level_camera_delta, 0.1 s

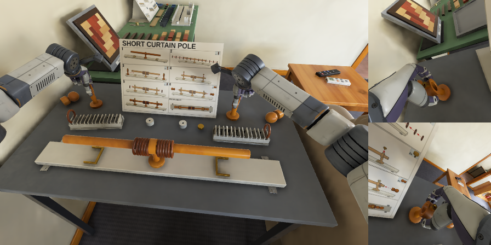R 215 469 570, 0 100 0, 42 0 91, 44, tips 15 16 125, 24 75 126, 6 75 126, -10 40 66, -22 39 60. L -413 469 648, 0 100 0, 39 0 -92, 44, tips 15 -16 125, 24 -76 126, 6 -75 126, -10 -40 66, -21 -39 60. Base. Camera 559, 0 72 69, 100 0 0

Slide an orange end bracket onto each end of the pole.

R500500500500500500486t501506498i500497499m500497499r500501498l501501498 L500500500500500500486t500496498i500504499m500503498r500500499l500500499 B500500500
